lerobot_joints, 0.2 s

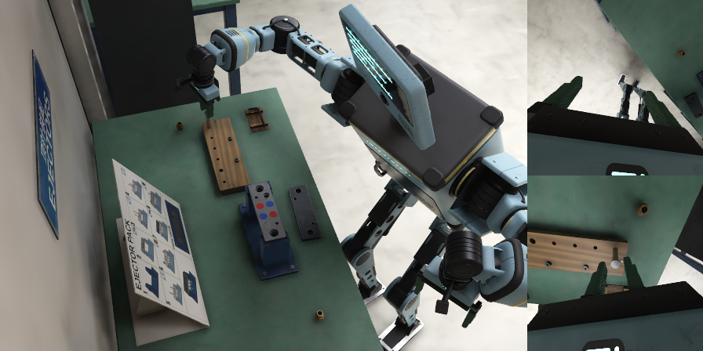R joints 142 99 -103 101 88 -100 7, 356 -601 112, 0 0 -100, -7 -100 0, 31. L joints 146 72 -84 115 -67 115 -122, 387 372 278, -1 0 -100, 17 -99 0, 110. Torso joints 375. Base. Camera 1078 646 1510, -38 -51 -77, -79 62 -1
{"right_j1.pos": 141.6, "right_j2.pos": 98.7, "right_j3.pos": -103.1, "right_j4.pos": 101.3, "right_j5.pos": 88.3, "right_j6.pos": -99.6, "right_j7.pos": 6.6, "right_grip.pos": 28, "left_j1.pos": 146.2, "left_j2.pos": 71.8, "left_j3.pos": -83.8, "left_j4.pos": 114.9, "left_j5.pos": -67.2, "left_j6.pos": 115.0, "left_j7.pos": -121.7, "left_grip.pos": 100, "t1.pos": 374.6, "forward.pos": 0.0, "left.pos": 0.0, "turn_left.pos": 0.0}

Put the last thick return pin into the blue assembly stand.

{"right_j1.pos": 141.6, "right_j2.pos": 98.7, "right_j3.pos": -103.0, "right_j4.pos": 101.3, "right_j5.pos": 88.3, "right_j6.pos": -99.7, "right_j7.pos": 6.6, "right_grip.pos": 0, "left_j1.pos": 146.2, "left_j2.pos": 71.8, "left_j3.pos": -83.8, "left_j4.pos": 114.9, "left_j5.pos": -67.2, "left_j6.pos": 115.0, "left_j7.pos": -121.7, "left_grip.pos": 100, "t1.pos": 374.6, "forward.pos": 0.0, "left.pos": 0.0, "turn_left.pos": 0.0}
